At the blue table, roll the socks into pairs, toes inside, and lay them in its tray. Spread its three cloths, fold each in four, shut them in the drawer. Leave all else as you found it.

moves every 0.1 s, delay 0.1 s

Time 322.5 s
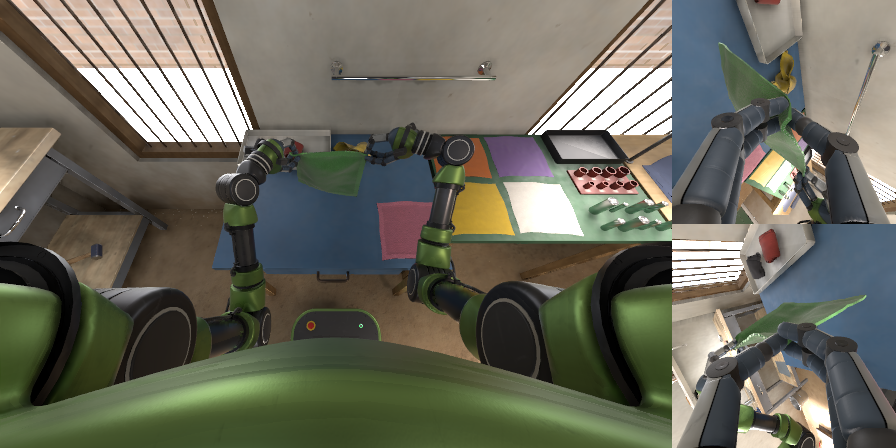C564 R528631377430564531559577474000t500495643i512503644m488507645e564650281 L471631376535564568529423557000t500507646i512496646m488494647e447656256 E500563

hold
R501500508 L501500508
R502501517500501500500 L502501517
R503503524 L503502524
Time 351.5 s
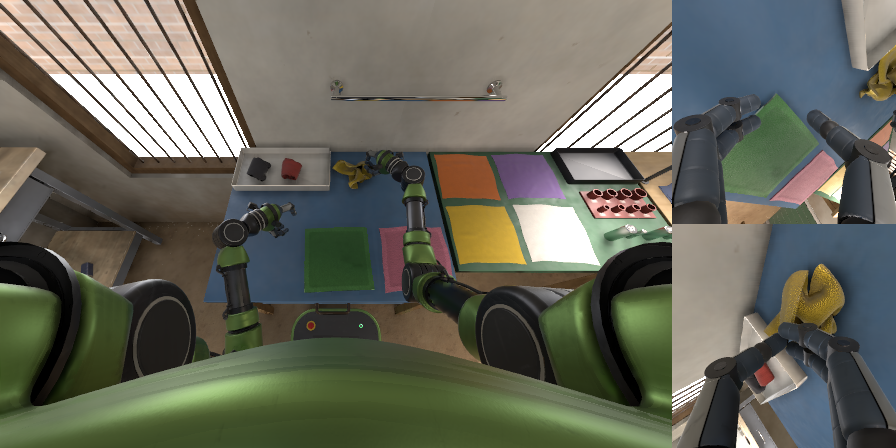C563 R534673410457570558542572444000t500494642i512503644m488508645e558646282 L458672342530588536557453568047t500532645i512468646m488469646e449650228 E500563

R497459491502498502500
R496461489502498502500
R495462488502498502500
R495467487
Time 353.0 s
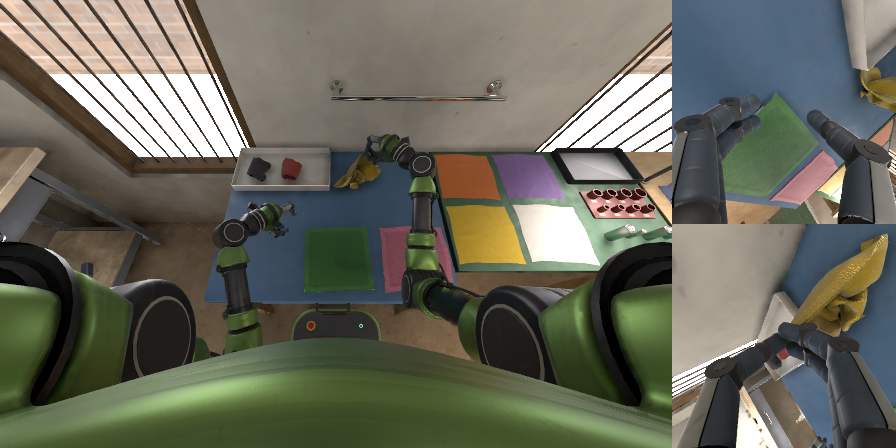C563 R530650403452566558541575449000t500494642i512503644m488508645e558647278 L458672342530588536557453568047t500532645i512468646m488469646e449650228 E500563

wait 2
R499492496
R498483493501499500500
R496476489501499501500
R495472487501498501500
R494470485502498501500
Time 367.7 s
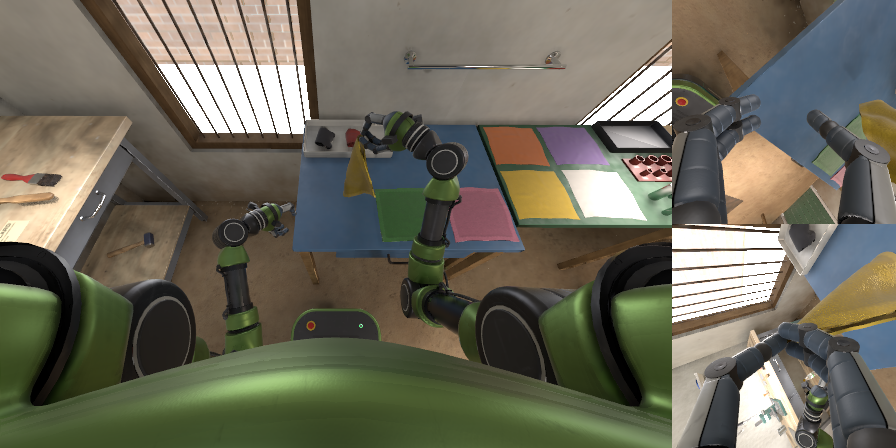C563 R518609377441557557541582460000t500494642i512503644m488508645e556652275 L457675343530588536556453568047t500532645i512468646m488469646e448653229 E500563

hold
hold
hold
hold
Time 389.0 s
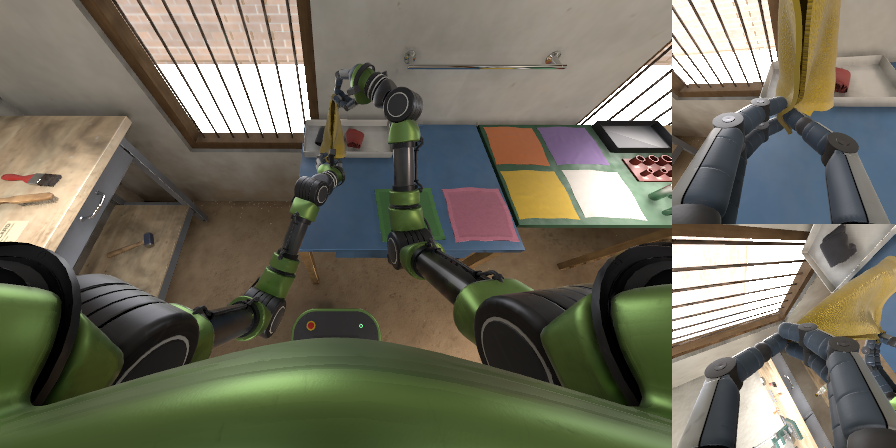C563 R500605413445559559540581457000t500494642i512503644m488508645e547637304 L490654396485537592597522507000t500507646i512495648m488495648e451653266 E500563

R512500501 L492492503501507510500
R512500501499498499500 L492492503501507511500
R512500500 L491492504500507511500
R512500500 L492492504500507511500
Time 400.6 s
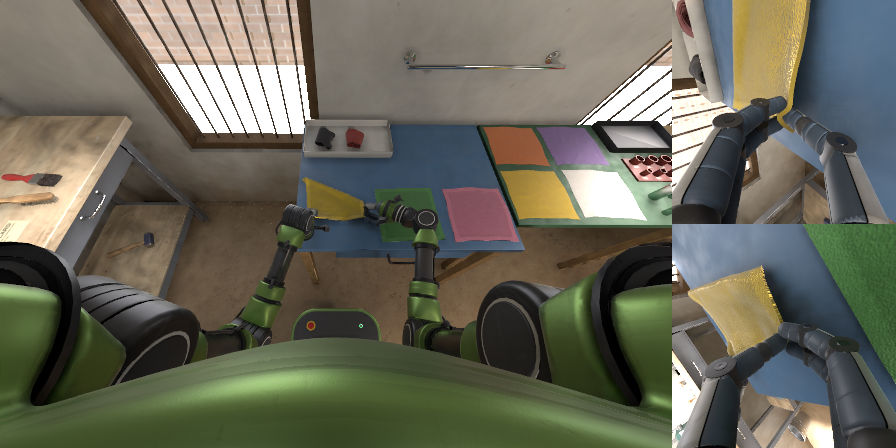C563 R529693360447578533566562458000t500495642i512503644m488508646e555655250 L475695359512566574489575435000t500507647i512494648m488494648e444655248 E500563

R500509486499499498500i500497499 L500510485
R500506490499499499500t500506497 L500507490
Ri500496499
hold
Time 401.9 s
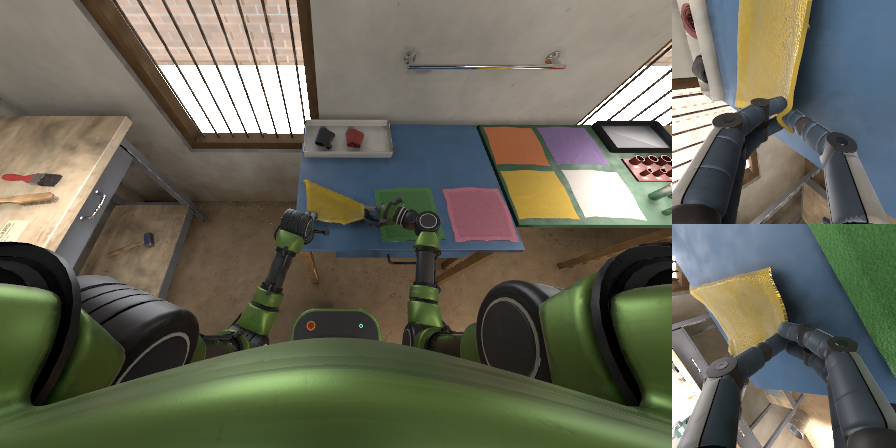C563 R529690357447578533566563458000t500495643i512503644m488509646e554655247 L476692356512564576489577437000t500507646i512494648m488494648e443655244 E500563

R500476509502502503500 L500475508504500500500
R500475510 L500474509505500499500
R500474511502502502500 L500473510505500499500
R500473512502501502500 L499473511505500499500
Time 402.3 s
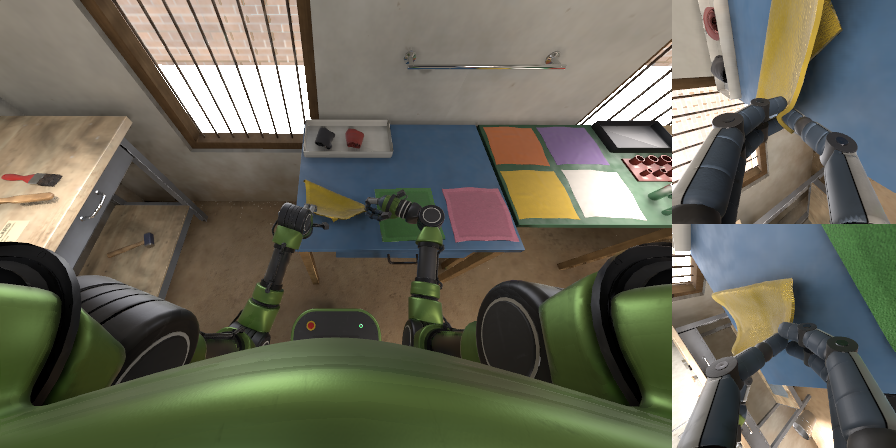C563 R529682361445576535563565458000t500495643i512503644m488509646e554655249 L475684359513560579490580441000t500507646i512494648m488494648e443655246 E500563

R500473513502501503500 L499472512505500499500
R500473515 L499472513506500499500
R500472516501501502500 L500471515506500499500
R500471517 L500471516506500499500
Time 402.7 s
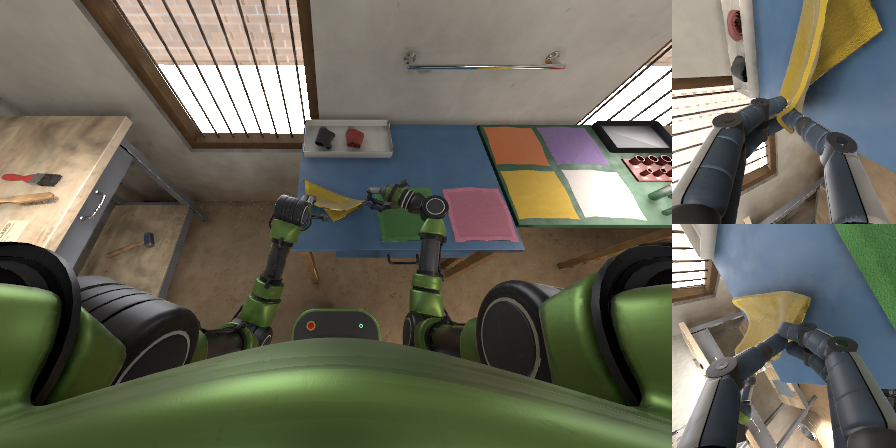C563 R529673366443573538561568459000t500495643i512503644m488509646e555655253 L475674364514555582491583446000t500506646i512494648m488494648e444655249 E500563

R500471518501501501500 L500471518506500499500
R500471519501501501500 L500471519506500499500
R500471520502501502500 L500471520506500499500
R500472521 L500471521506500499500
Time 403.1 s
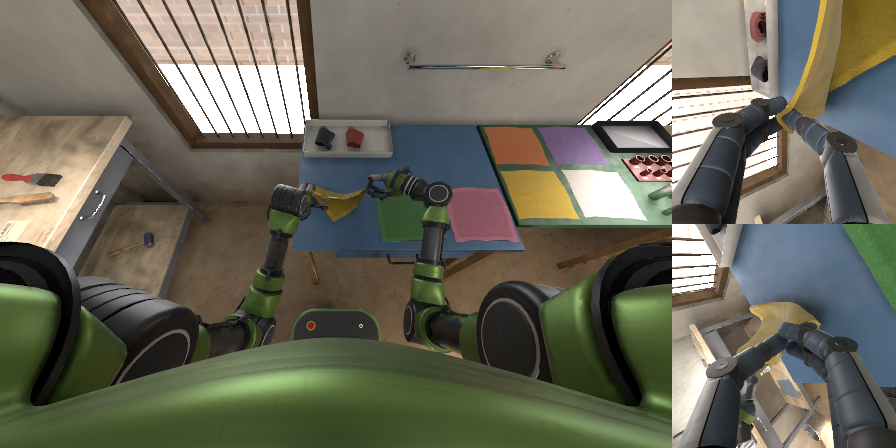C563 R529663373443572539559569459000t500495643i512503644m488509646e556655260 L475664370514549586492587452000t500506646i512494648m488494648e446655254 E500563

R500473521501501502500 L500473522506500499500
R500474522501501502500m500491497 L499474523506500499500
R500475523 L499475524506500499500
R500477523502501501500 L500476524506500499500
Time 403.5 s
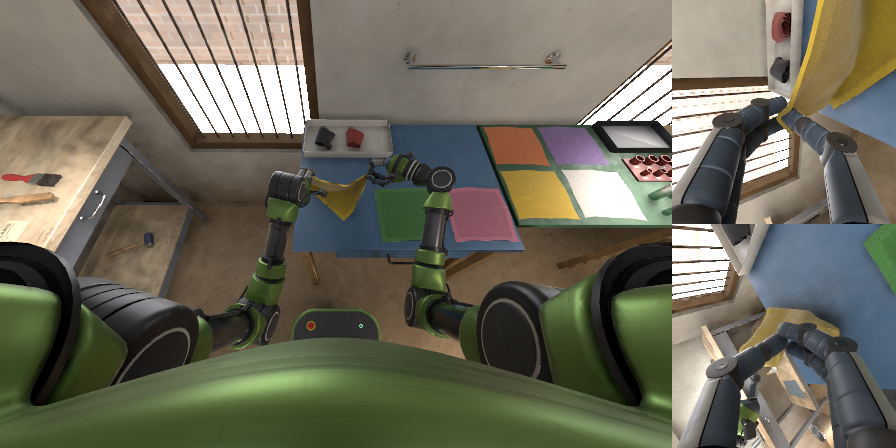C563 R529654381441570540557571459000t500495643i512503644m488508646e558653269 L475655378515543589493590458000t500506646i512494648m488494648e448654261 E500563

R500478523502501501500 L500478524
R500480523501502501500 L500479524503500500500
R500481524501502501500 L500480524
R499481525 L500481525500500500500
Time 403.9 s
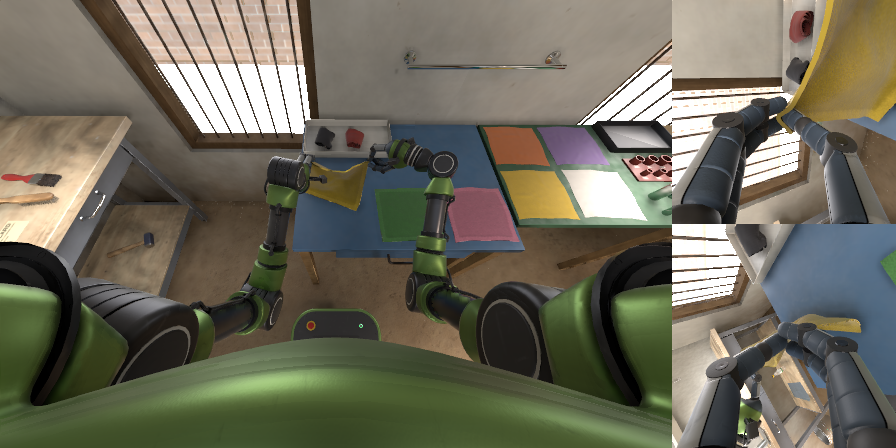C563 R529646389441569542556572459000t500495643i512503644m488508646e559651277 L475647387515539591493592462000t500506646i512494648m488494648e450653269 E500563

R499483525501501501500 L500482525
R499483525 L499484525
R500485524501501501500 L499485525499500500500
R500485524 L499485524
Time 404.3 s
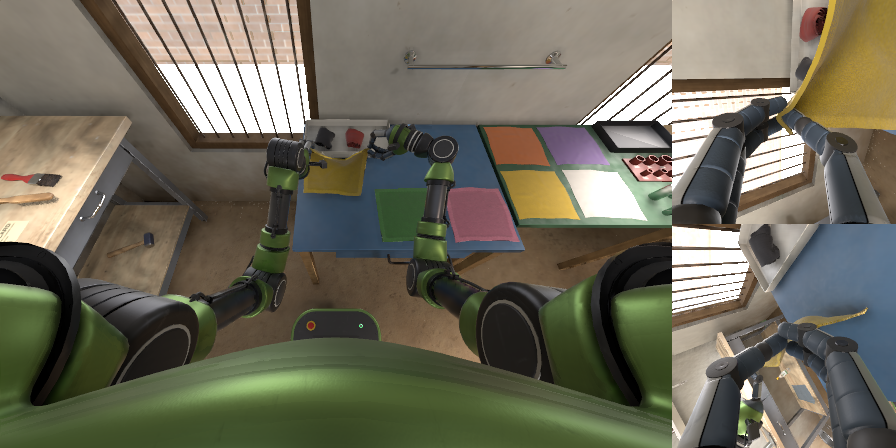C563 R529641398441568543555573459000t500495643i512503644m488508646e560647286 L475641396515539591493592462000t500506646i512494648m488494648e451649280 E500563

R500487523 L500486524
R500488523501501500500 L500487524
R500490522 L500489523499500500500
R500490521501501501500 L500490521
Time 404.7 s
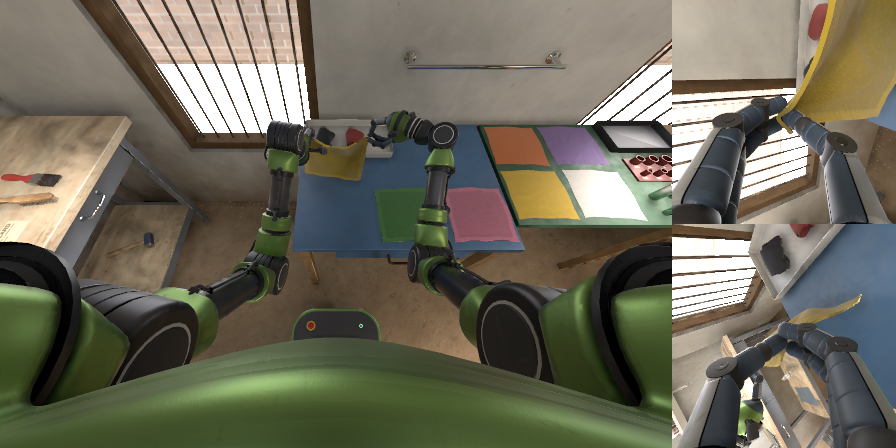C563 R529636407441568544554574459000t500495643i512503644m488508646e561643294 L475637405515540590493592461000t500506646i512494648m488494648e453645289 E500563

R500491520 L500491520
R500492517 L499492518
R499494511500501500500 L499494512
hold
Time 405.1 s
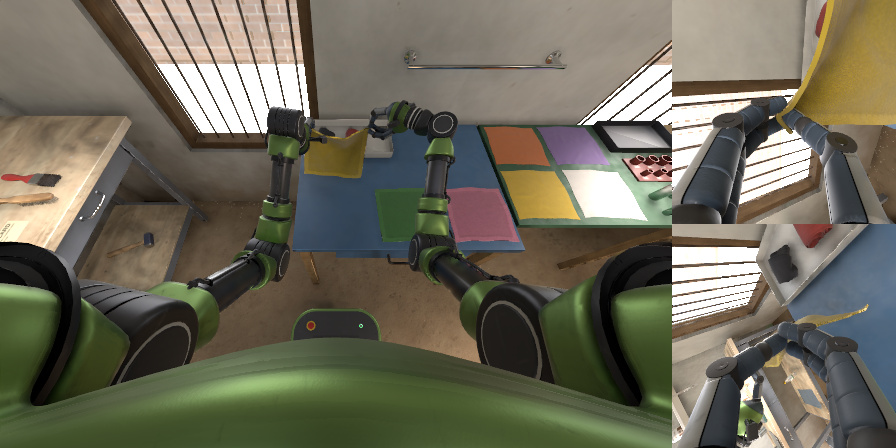C563 R532634413441567545553574459000t500495643i512503644m488508646e563640299 L478634412516541590492591460000t500506646i512494648m488494648e456641296 E500563

hold
R500499499
hold
hold
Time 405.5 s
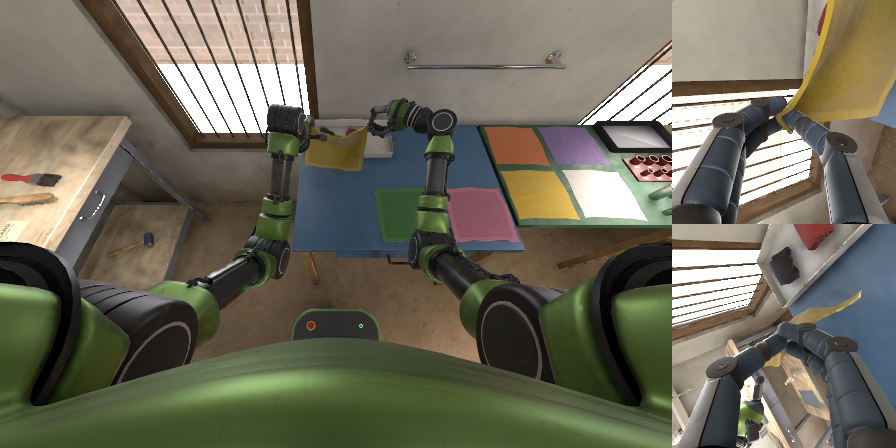C563 R532633413442567546552574458000t500495643i512503644m488508646e563639300 L478634413516541590492591460000t500506646i512494648m488494648e456640297 E500563

hold
hold
hold
hold
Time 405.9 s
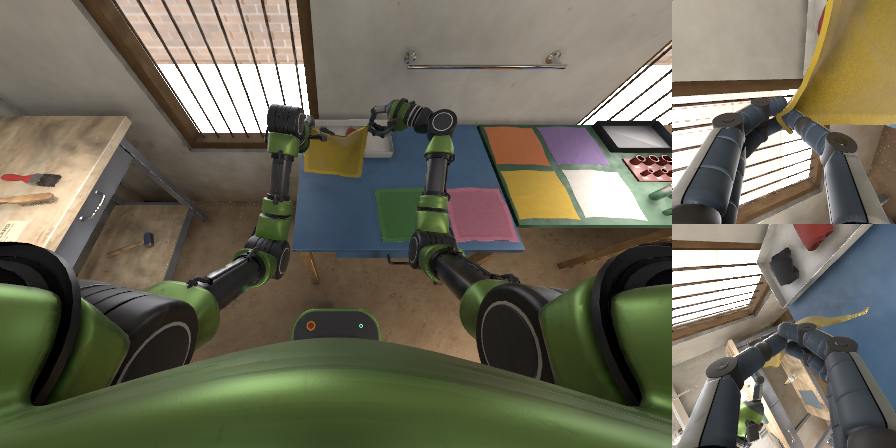C563 R532634414442567546552574458000t500495643i512503644m488508646e563639300 L478634413516541590492591460000t500506646i512494648m488494648e456640297 E500563

hold
hold
hold
hold
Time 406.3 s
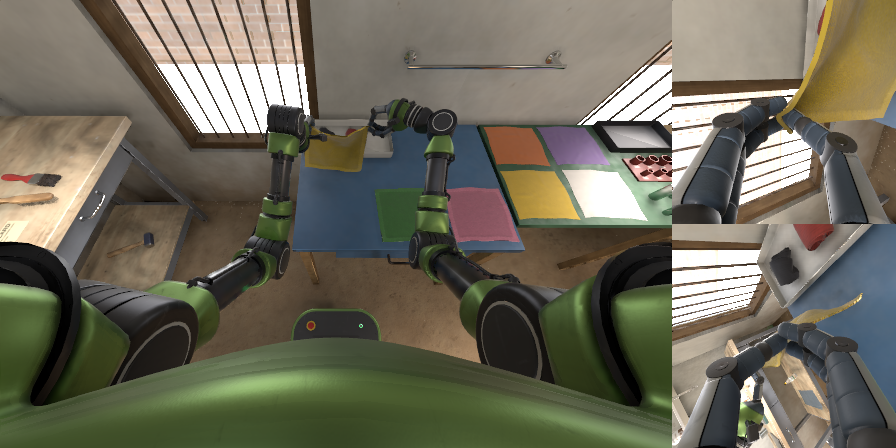C563 R532634414442567546552574458000t500495643i512503644m488508646e563639300 L478634413516541590492591460000t500506646i512494648m488494648e456640297 E500563

hold
hold
hold
hold
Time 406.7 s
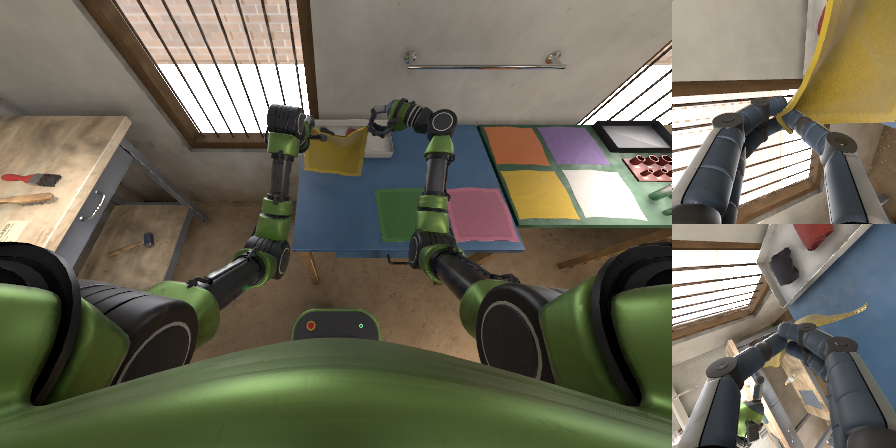C563 R532634414442567546552574458000t500495643i512503644m488508646e563639300 L478634413516541590492591460000t500506646i512494648m488494648e456640297 E500563

hold
hold
hold
hold
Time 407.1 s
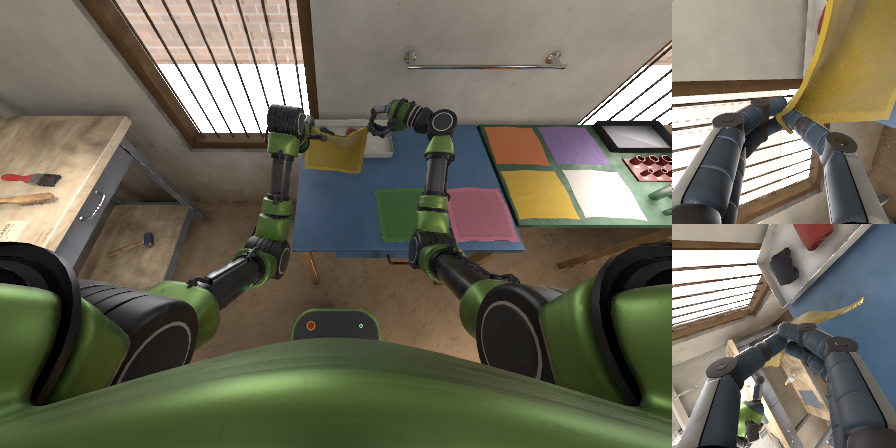C563 R532634414442567546552574458000t500495643i512503644m488508646e563639300 L478634413516541590492591460000t500506646i512494648m488494648e456640297 E500563

hold
hold
hold
hold
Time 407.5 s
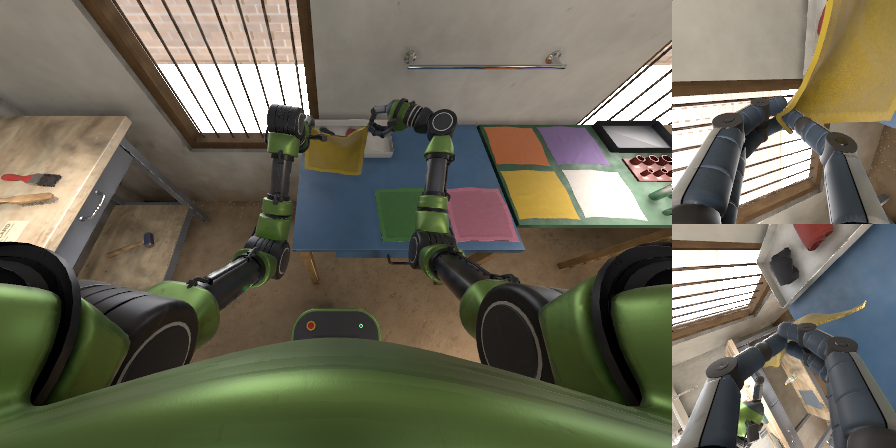C563 R532634414442567546552574458000t500495643i512503644m488508646e563639300 L478634413516541590492591460000t500506646i512494648m488494648e456640297 E500563

hold
hold
R499504495 L499504496499500500500
R500509492 L499509493
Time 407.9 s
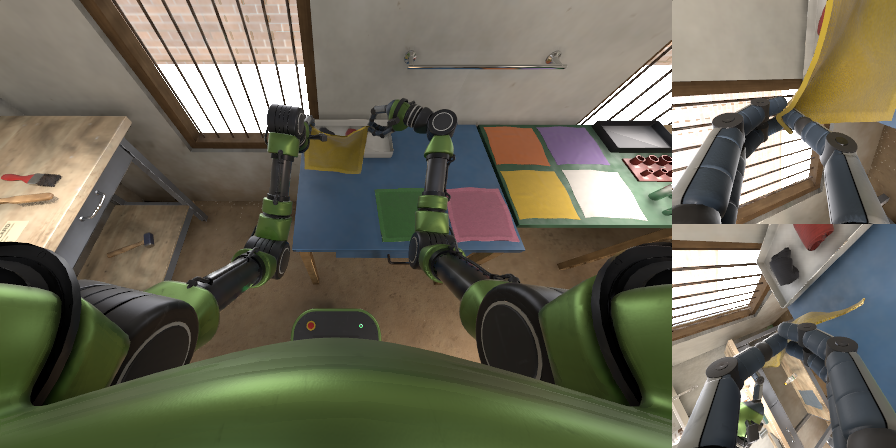C563 R532634414442567546552574458000t500495643i512503644m488508646e563639300 L478634413516541590492591460000t500506646i512494648m488494648e456640297 E500563

R500513490500499499500 L499513490498500500500
R500514489 L499514488498500501500
R500515488499499499500 L498515487498500501500
R500517486 L498516487498500501500
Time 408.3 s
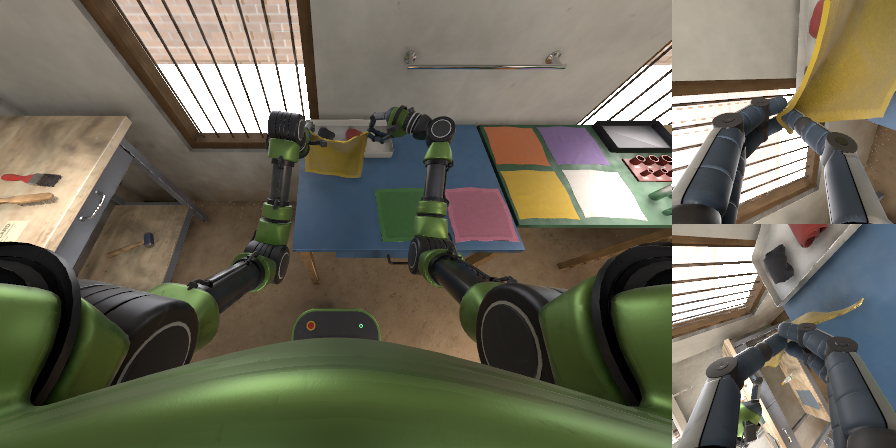C563 R532638410442568545553574459000t500495643i512503644m488508646e563641297 L478639410516543589492590458000t500506646i512494648m488494648e455642295 E500563

R500517486499499499500 L498516486498500500500
R500517485 L498517485497500500500
R500517484499499499500 L498518484497500500500
R500518483 L497518483497500500500
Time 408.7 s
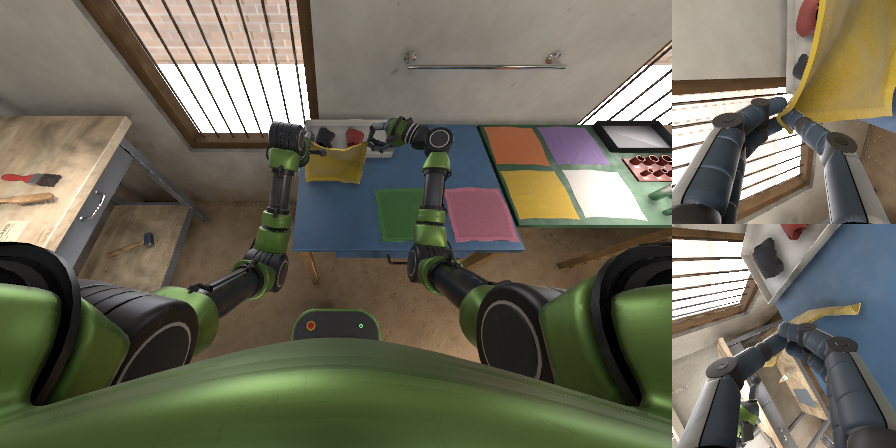C563 R532645406442569544554573458000t500495643i512503644m488508646e562643292 L477645405516546588491589455000t500506646i512494648m488494648e454645290 E500563

R500518482499499498500 L498518482
R500518481 L498517481498500501500
R500518480499499498500 L499518480498500501500
R500518478499499499500 L499518479
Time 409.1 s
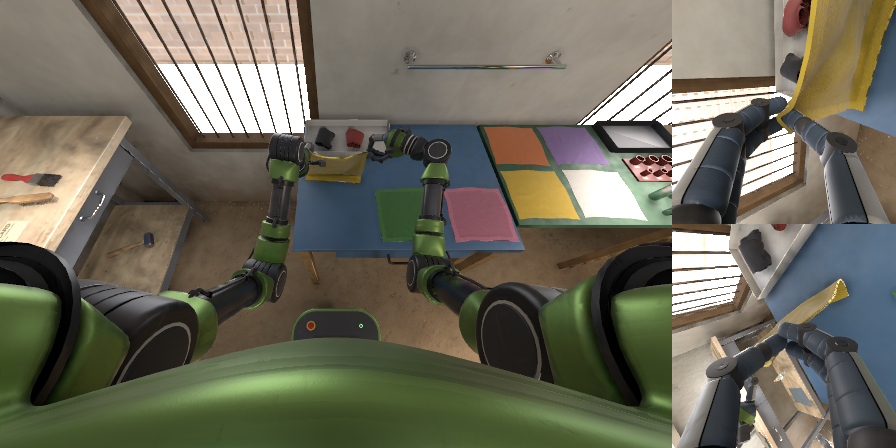C563 R529651401442570542557571459000t500495643i512503644m488508646e560646288 L474651400514548586491588453000t500506646i512494648m488494648e452647285 E500563

R500518478499499499500 L499518479498500500500
R500518477499499499500 L499518478498500500500
R500519476499498499500 L500518477498500500500
R499519476499498498500 L500518476498500500500
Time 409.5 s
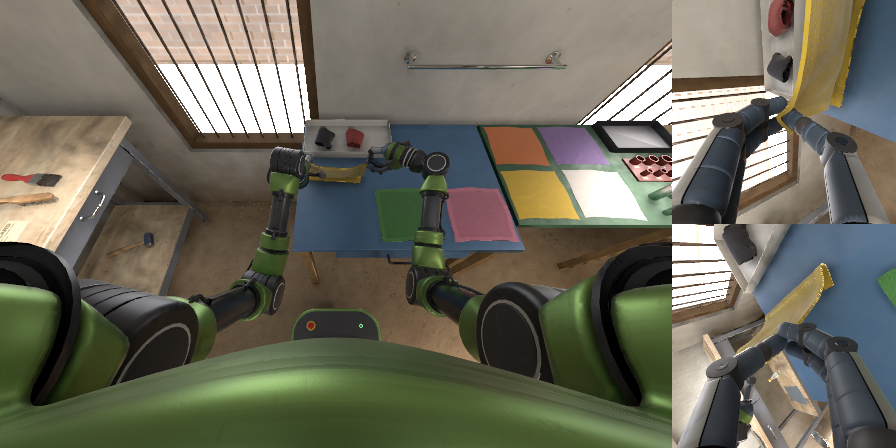C563 R529658394443571540558570458000t500495643i512503644m488508646e559649281 L473658392514550585491586450000t500506646i512494648m488494648e450650278 E500563

R499518475 L500518475498500500500
R499518475499499498500 L500519475498500501500
R499518475499499499500i500496498 L501518475498500501500
R499518475499498499500 L501518475498500500500
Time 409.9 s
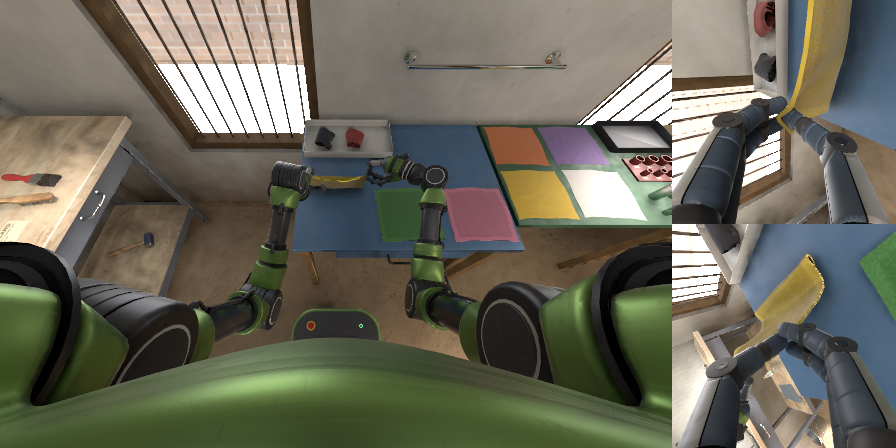C563 R529665385444573539560568459000t500495643i512503644m488508646e558652273 L474665384514552584491585448000t500506646i512494648m488494648e449653269 E500563

R500519475499498499500 L500518475498500500500
R500518475499498498500 L500519475498500500500
R500518475498499498500 L500519475497500501500
R499519475498499498500 L500518475
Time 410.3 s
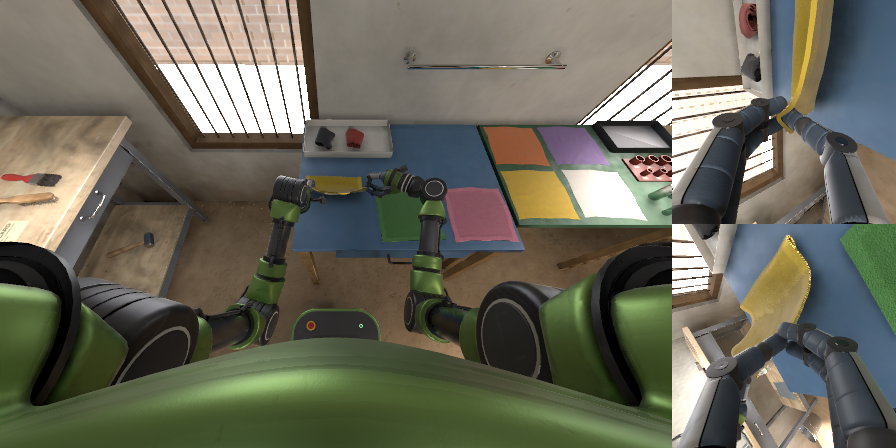C563 R529671377444574537562567459000t500495643i512503644m488508646e557654266 L474671376514555583491584446000t500506646i512494648m488494648e447654261 E500563

R499518475498499498500 L499517475497500500500
R500518475499498498500 L499517475497500500500
R500517475499498498500 L500517476497500500500
R500517476499498498500 L500517476497500501500
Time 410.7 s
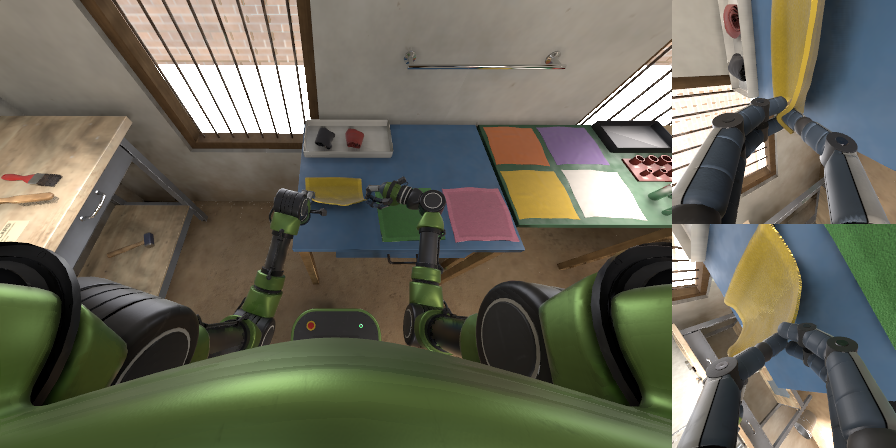C563 R530678368445576534564565459000t500495643i512503644m488508646e556655258 L474678367513558581490582443000t500506646i512494648m488494648e446655253 E500563

R499516476499499498500 L500516476497500501500
R499517476499499498500 L500516477
R499516477499499498500 L500516477498500500500
R500516478498498498500 L500516478497500500500
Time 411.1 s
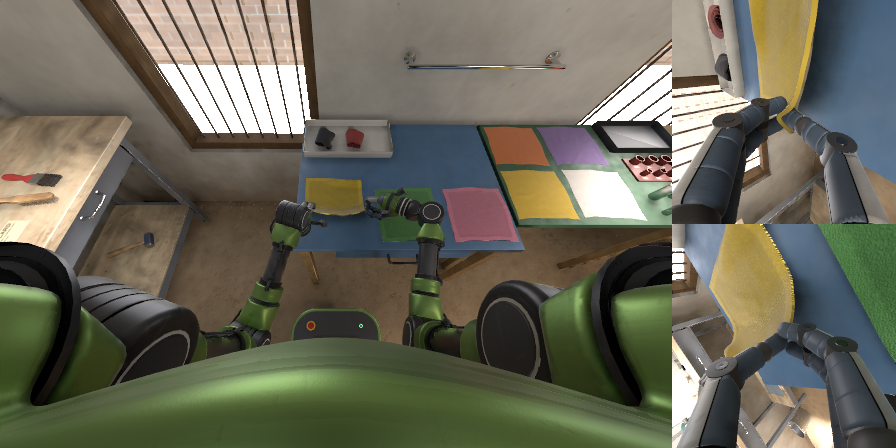C563 R529684360447578533566563459000t500495643i512503644m488508646e555655251 L474684359513560579490580441000t500506646i512494648m488494648e444655246 E500563

R500515478 L499516478
R500515479499499498500 L500515479497500501500
R500515479499499498500 L500515480497500501500
R500514480499498498500 L500514481497500501500
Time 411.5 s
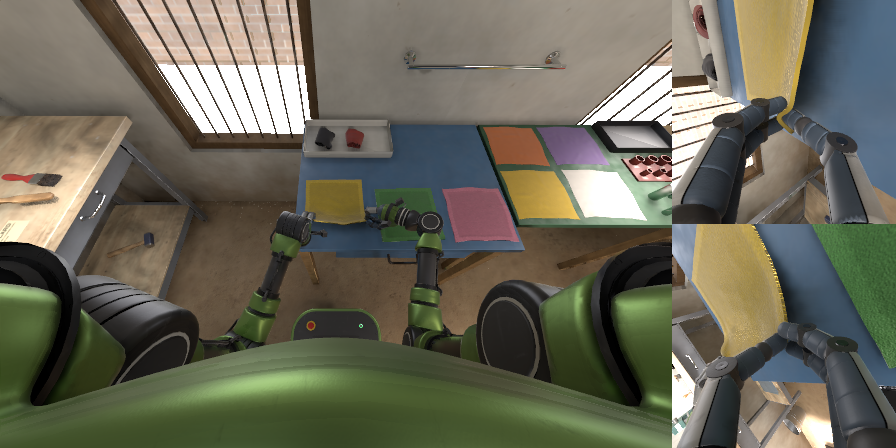C563 R529690353448580531568560459000t500495643i512503644m488508646e554655245 L474689352512563577489578438000t500506646i512494648m488494648e441655240 E500563

R500514481499498498500 L500514482497500500500
R499513482499498498500 L500514483497500500500
R499513483499499498500 L500513483497500500500
R499512484499499498500 L500512484497500500500
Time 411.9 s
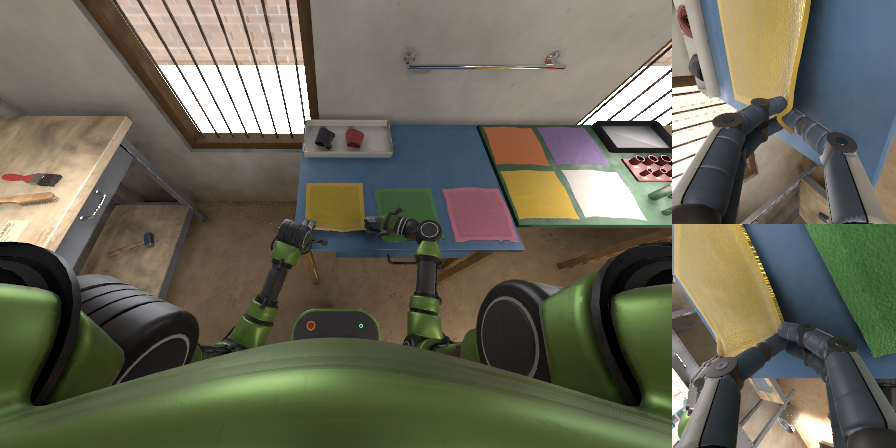C563 R530695347449581528571558460000t500495643i512503644m488508646e553655240 L474695346512566574489575435000t500506646i512494648m488494648e440654236 E500563

R500511485499499498500 L501512485497500501500
R500510486 L501510487
R500506490499499499500 L500507491
L500503495499500500500
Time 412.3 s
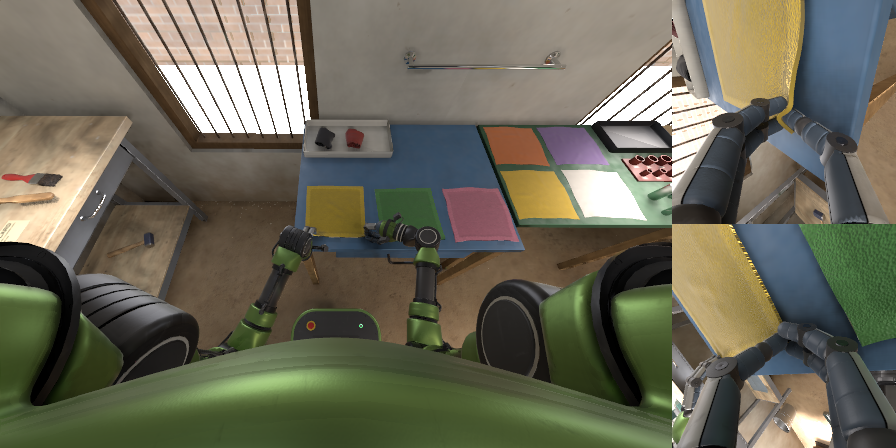C563 R531698338451583528572556459000t500495643i512503644m488508646e552653233 L476698339512568572488573433000t500506646i512494648m488494648e439653231 E500563

hold
hold
hold
hold
R499499500 L500498500t500485492
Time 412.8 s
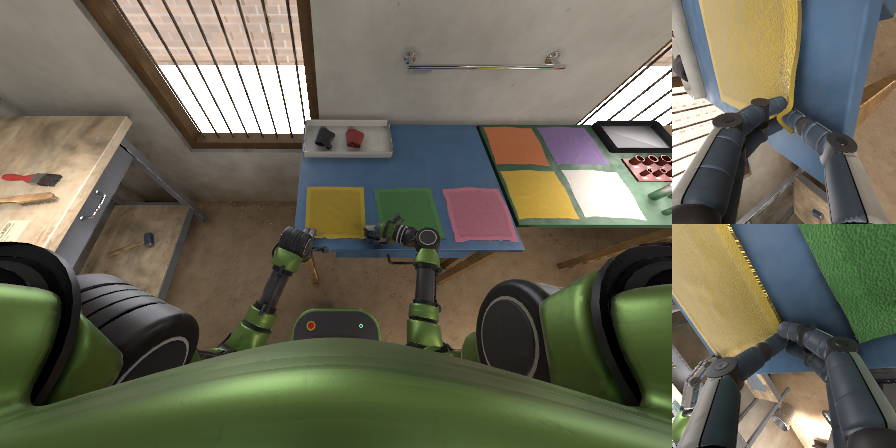C563 R530699341451583526573556460000t500495643i512503644m488508646e552654235 L475699341511569572488573432000t500506646i512494648m488494648e438654233 E500563

R498498501t500503499i500500499m500494498 L500497501t500489494i500509495m500510495
R497497501t500496501i500506501m500500499 L500497502t500500498i500499498m500499498
R497497501t500491502i500510502m500505500 L500497502t500501499i500498499m500499499
R498497501t500488502i500512502m500508500 L500497502t500511500i500489500m500489500
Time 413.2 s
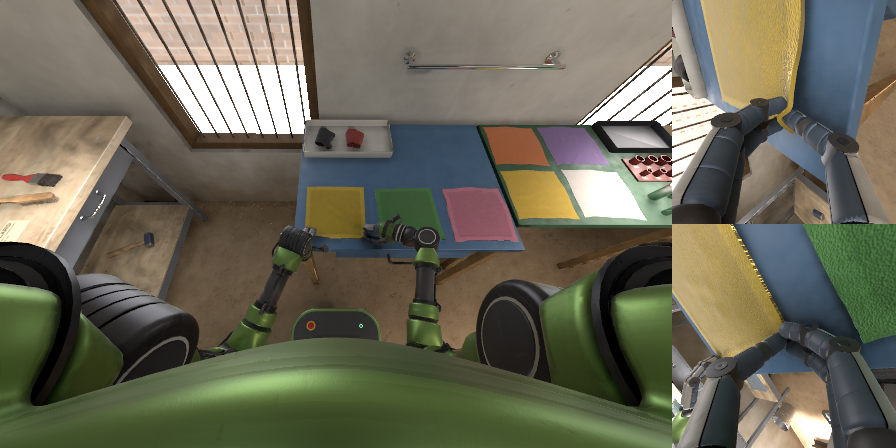C563 R531698338451583527572556459000t500493643i512506644m488509646e552653232 L476698339512569572488573433000t500507645i512493647m488493647e439653231 E500563

R498497501t500491502i500507502m500507501 L500496501t500506500i500495500m500495500
R498497500t500493501i500507501m500507501 L500496502t500512500i500488500m500488500
R497497500 Lt500506500i500493500m500493500
R498498500m500503500 L500498501i500495500m500495500
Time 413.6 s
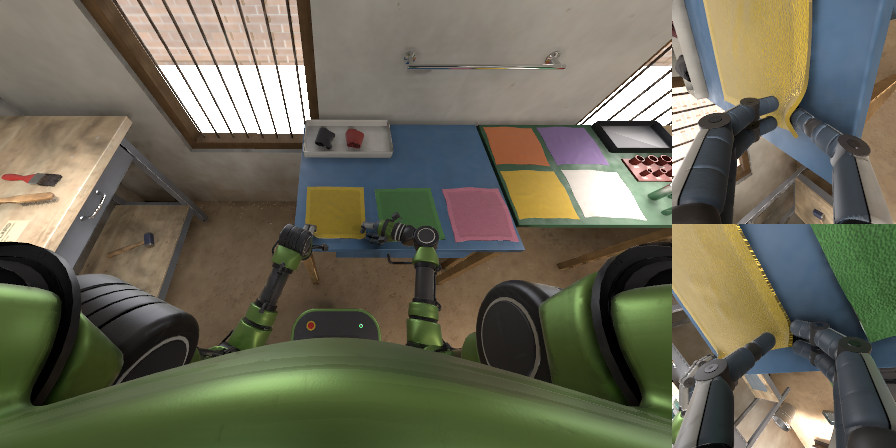C563 R530697339451583527572556459017t500482646i512516647m488517647e553653232 L476697339512569572488573432016t500517645i512484647m488484647e439653232 E500563

Ri500502500 Lt500502500
Lt500502500
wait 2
R504499496t500499500i500501500m500501500 L499499494t500503501i500499500m500499500
R509499494t500498500i500502500m500502500 L499499489t500505501i500498500m500498500
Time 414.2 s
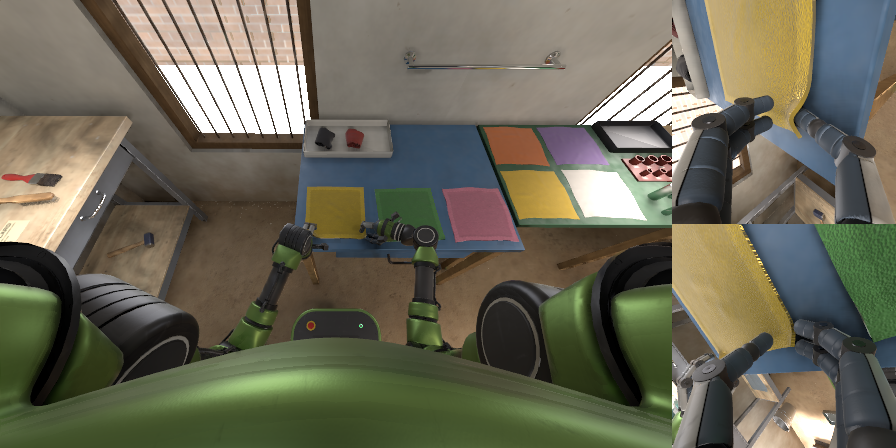C563 R530697339451583527572556459021t500480646i512519647m488519647e553653232 L476696340512569572488573432021t500519645i512481647m488481647e439653232 E500563

R512497492t500498500 L498498485
R513496492i500502500 L498497485t500506501i500498500m500498500
R510494494499499498500m500501500 L498496488500499500500
R507491496498497496500 L498494491500497500500
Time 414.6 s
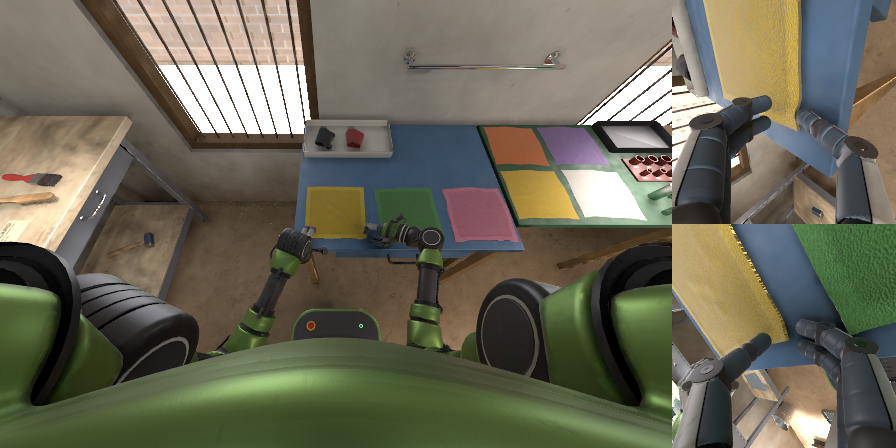C563 R534696337451583527572556459025t500478646i512521647m488520647e552653231 L476696335512569572488573432026t500522646i512479647m488479647e438652229 E500563

R503487498498496495500 L499490494500496500500
R502484499498496495500 L499486496500495500500t500499500
R501483499497496495500 L500484498501495500500t500497499
R500483499497497495500 L500484499501495500500
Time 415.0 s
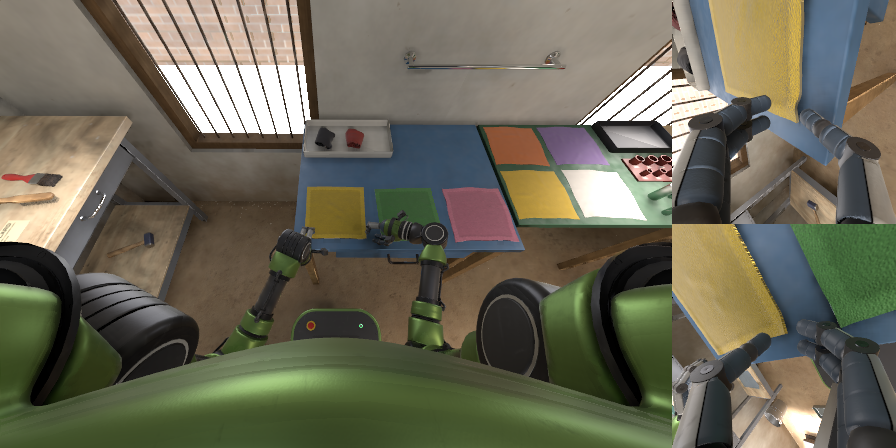C563 R533693339454586522577551462026t500478646i512521647m488521647e551654236 L474693336508569572492573432029t500525646i512479647m488479647e436653230 E500563

R500487499 L500489499
L500494499
R500498499500499500500
hold
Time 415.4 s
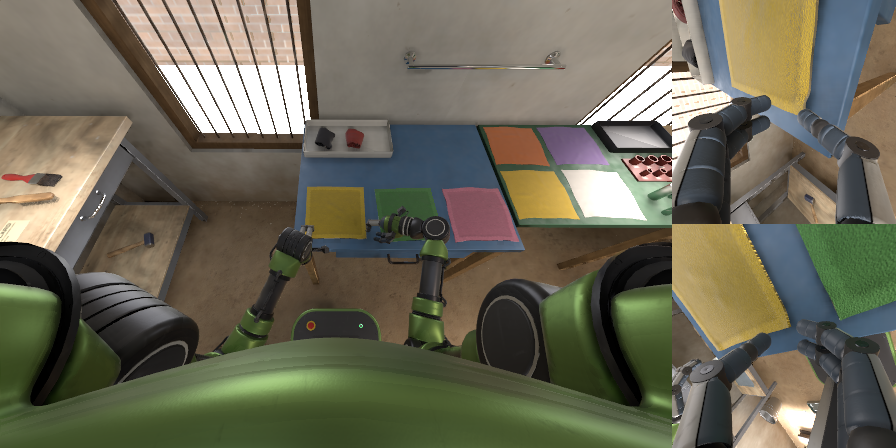C563 R533689339457588519580547463026t500478646i512521647m488521647e552655238 L474690336505568573494573432027t500523645i512479647m488479647e436653230 E500563

hold
R499498508500498498500 L500499508500498500500
R498498516499496497500 L501499517500495500500
R497497524499494496500 L501499525500493500500
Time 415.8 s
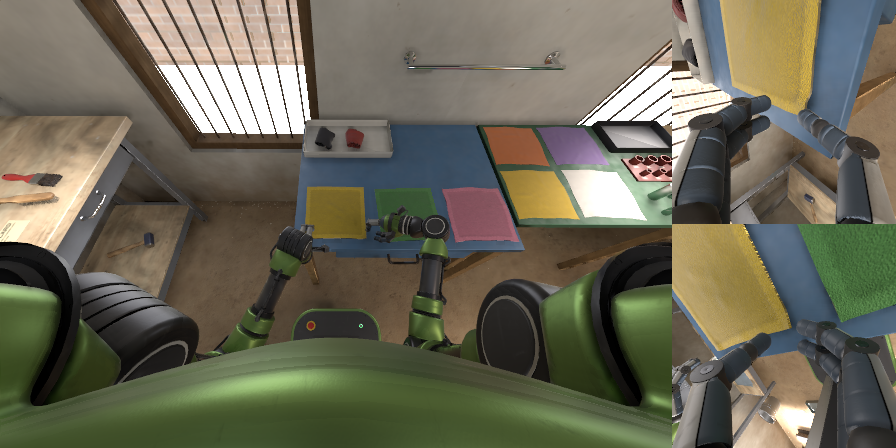C563 R535688337458589519581546463026t500478646i512521647m488521647e553654235 L475689335505568573494573432027t500523645i512479647m488479647e437652229 E500563

R496498527499493495500 L502499528500492500500
R496497530499492495500 L502499530500492500500
R496497530498491494500 L502498531500491500500
R496496530498491494500 L501498531500491500500
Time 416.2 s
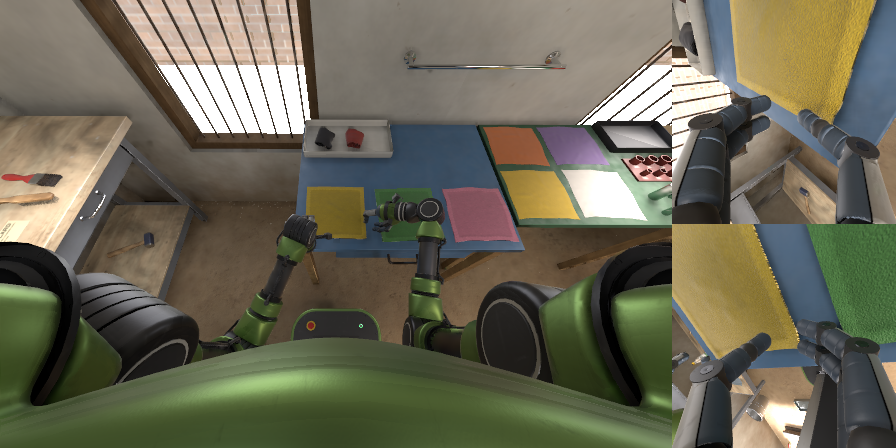C563 R532688350462591514586541471026t500478646i512521647m488521647e555655251 L474690347497568573501573432027t500523645i512479647m488479647e440655240 E500563

R495497530498491494500 L501499532500490500500
R495497531499490493500 L501500533497489499500
R495498530499490493500 L501500534494488498500
R495498529499489493500 L500499535492487497500
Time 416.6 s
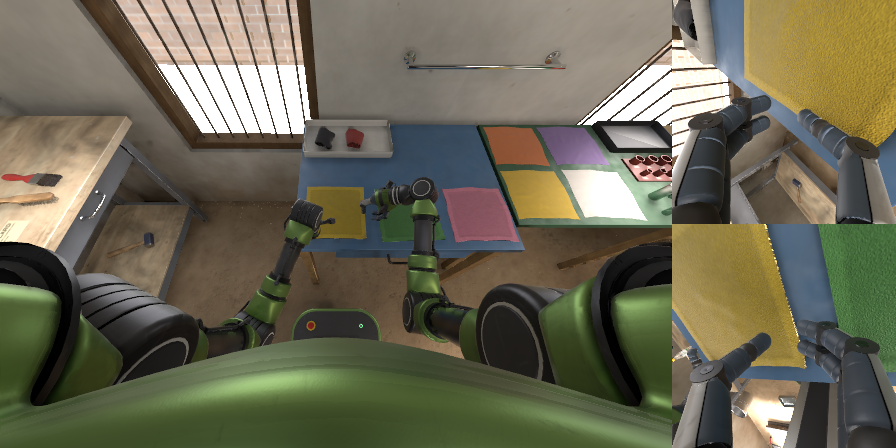C563 R530688361468594507592533480026t500478646i512521647m488521647e556654266 L474690359489570571510572431027t500522645i512479647m488479647e445655251 E500563

R494499527499488493500 L500500536490486496500
R494499526500486494500 L499500536489486496500
R494499525501485494500 L499501536488486496500
R494499525502485494500 L499501534488486496500
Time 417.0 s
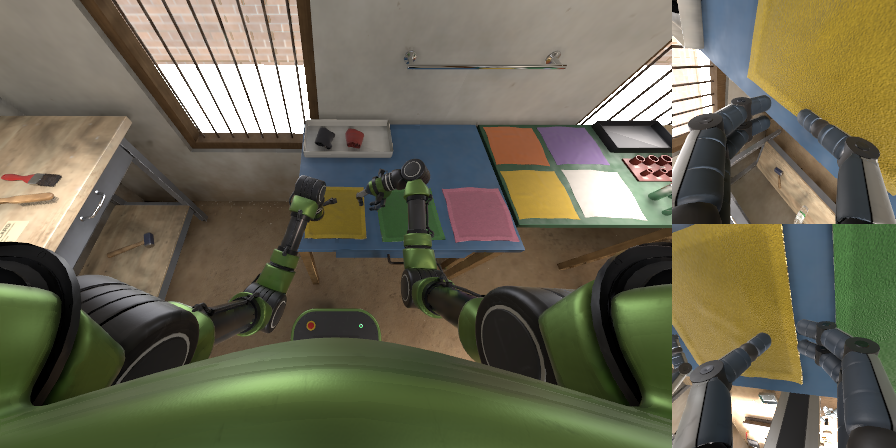C563 R529688370475597502597525495026t500478646i512521647m488521647e556650281 L474690371481578559525562426027t500522645i512479647m488479647e451653269 E500563

R495500524502484494500 L500501531488486496500
R494501523502484494500 L499501527489486495500
R495501522502484494500 L499501524489486494500
R494501521502485494500 L499501521489487493500
